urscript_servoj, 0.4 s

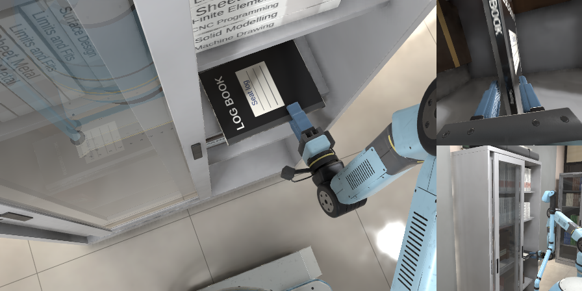R joints -58 61 9 131 -30 -87 76, 302 595 1, -8 99 -15, -2 15 99, 36. Camera 19 343 1057, 8 22 -97, 94 -35 0
servoj([-1.0120, 1.0659, 0.1602, 2.2902, -0.5198, -1.5237, 1.3329])
rq_move(158)

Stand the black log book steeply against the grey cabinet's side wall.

servoj([-0.9829, 1.1355, 0.1621, 2.2507, -0.5633, -1.6946, 1.3172])
rq_move(168)
